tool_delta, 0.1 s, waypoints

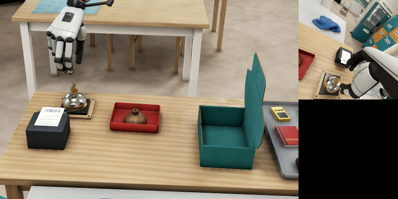R -249 698 1426, -1 100 0, -34 0 -94, 60, tips 21 26 177, 33 107 178, 9 107 178, -14 57 94, -30 55 85. Base. Camera 887, 1 51 86, 100 -3 0

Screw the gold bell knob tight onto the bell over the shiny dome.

done
